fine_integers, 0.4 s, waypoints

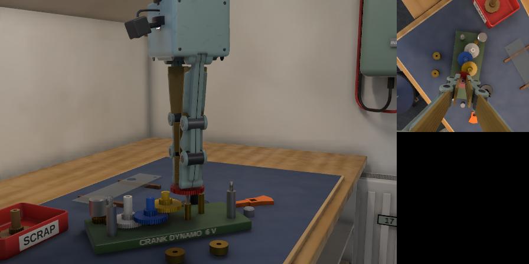R 865 -128 101, 0 0 -100, 75 -66 0, 16. Camera 570 426 259, 44 -88 -16, -89 -45 0
86485,-12758,10149,-28600,-12978,6,1578

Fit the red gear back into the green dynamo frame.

86473,-12758,9431,-28590,-12966,20,817
